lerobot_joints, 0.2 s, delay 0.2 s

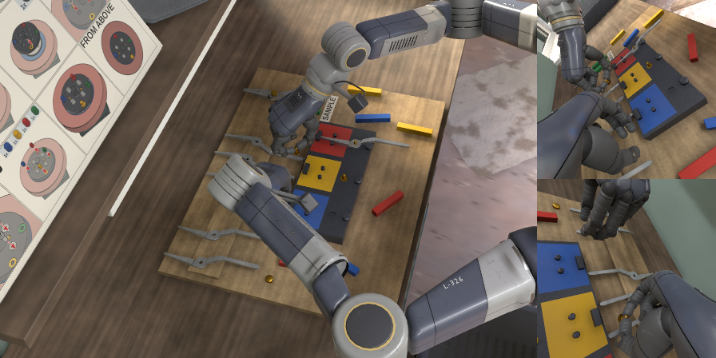R joints 32 69 -77 85 64 -64 6, 563 -58 60, 0 -1 -100, 74 68 -1, 0, tips 18 36 106, 19 52 108, 6 44 63, -10 42 56, -22 41 51. L joints 34 83 -86 68 114 -71 -63, 548 103 79, 3 0 -100, 1 100 0, 17, tips 15 -31 125, 23 -63 125, 6 -63 126, -10 -40 66, -22 -39 59. Torso joints 495. Base. Camera 267 815 1094, 24 -59 -77, -95 -32 -5
{"right_j1.pos": 32.3, "right_j2.pos": 69.5, "right_j3.pos": -76.7, "right_j4.pos": 85.2, "right_j5.pos": 63.8, "right_j6.pos": -64.1, "right_j7.pos": 6.2, "right_grip.pos": 0, "right_thumb_x.pos": 17.6, "right_thumb_y.pos": 35.9, "right_thumb_z.pos": 105.9, "right_index_x.pos": 19.2, "right_index_y.pos": 52.4, "right_index_z.pos": 107.9, "right_middle_x.pos": 6.2, "right_middle_y.pos": 44.5, "right_middle_z.pos": 62.9, "right_ring_x.pos": -9.8, "right_ring_y.pos": 41.8, "right_ring_z.pos": 56.2, "right_little_x.pos": -21.7, "right_little_y.pos": 41.4, "right_little_z.pos": 51.2, "left_j1.pos": 34.5, "left_j2.pos": 83.0, "left_j3.pos": -85.6, "left_j4.pos": 67.6, "left_j5.pos": 113.6, "left_j6.pos": -71.3, "left_j7.pos": -63.4, "left_grip.pos": 18, "left_thumb_x.pos": 14.9, "left_thumb_y.pos": -30.7, "left_thumb_z.pos": 124.8, "left_index_x.pos": 23.4, "left_index_y.pos": -63.2, "left_index_z.pos": 125.0, "left_middle_x.pos": 6.1, "left_middle_y.pos": -63.1, "left_middle_z.pos": 125.5, "left_ring_x.pos": -9.6, "left_ring_y.pos": -40.0, "left_ring_z.pos": 66.3, "left_little_x.pos": -21.6, "left_little_y.pos": -39.4, "left_little_z.pos": 59.1, "t1.pos": 495.2, "forward.pos": 0.0, "left.pos": 0.0, "turn_left.pos": 0.0}

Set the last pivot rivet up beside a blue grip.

{"right_j1.pos": 26.9, "right_j2.pos": 68.3, "right_j3.pos": -78.6, "right_j4.pos": 92.3, "right_j5.pos": 65.8, "right_j6.pos": -64.4, "right_j7.pos": 3.5, "right_grip.pos": 0, "right_thumb_x.pos": 18.3, "right_thumb_y.pos": 39.7, "right_thumb_z.pos": 104.7, "right_index_x.pos": 19.9, "right_index_y.pos": 48.4, "right_index_z.pos": 105.7, "right_middle_x.pos": 6.2, "right_middle_y.pos": 44.6, "right_middle_z.pos": 63.0, "right_ring_x.pos": -9.9, "right_ring_y.pos": 43.3, "right_ring_z.pos": 55.5, "right_little_x.pos": -20.9, "right_little_y.pos": 40.6, "right_little_z.pos": 51.9, "left_j1.pos": 33.1, "left_j2.pos": 83.2, "left_j3.pos": -83.5, "left_j4.pos": 48.4, "left_j5.pos": 116.7, "left_j6.pos": -80.9, "left_j7.pos": -77.7, "left_grip.pos": 19, "left_thumb_x.pos": 14.9, "left_thumb_y.pos": -30.8, "left_thumb_z.pos": 124.9, "left_index_x.pos": 23.3, "left_index_y.pos": -63.5, "left_index_z.pos": 125.0, "left_middle_x.pos": 6.1, "left_middle_y.pos": -63.1, "left_middle_z.pos": 125.5, "left_ring_x.pos": -9.6, "left_ring_y.pos": -40.1, "left_ring_z.pos": 66.5, "left_little_x.pos": -21.5, "left_little_y.pos": -39.4, "left_little_z.pos": 59.1, "t1.pos": 495.8, "forward.pos": 0.0, "left.pos": 0.1, "turn_left.pos": 0.0}
